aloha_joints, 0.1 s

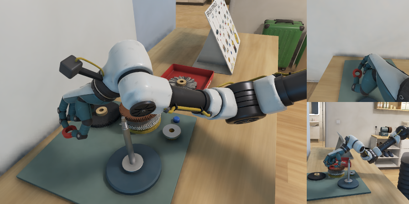R joints 36 40 93 14 -80 78, 601 -524 932, 52 18 -83, 34 -94 0, 15, tips 17 26 107, 18 66 108, 6 45 63, -10 44 55, -22 42 50. Torso joints 247. Base. Camera 558 -158 1250, -34 -71 -62, -88 48 -6
[0.632, 0.702, 1.616, 0.252, -1.393, 1.369, 0.15, 0.017, 0.026, 0.107, 0.018, 0.066, 0.108, 0.006, 0.045, 0.063, -0.010, 0.044, 0.055, -0.022, 0.042, 0.050, 0.247, 0.000, 0.000, 0.000]

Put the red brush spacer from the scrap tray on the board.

[0.571, 0.788, 1.612, 0.354, -1.321, 1.370, 0.00, 0.016, 0.033, 0.104, 0.019, 0.057, 0.104, 0.006, 0.044, 0.062, -0.010, 0.044, 0.055, -0.022, 0.042, 0.051, 0.247, 0.000, 0.000, 0.000]
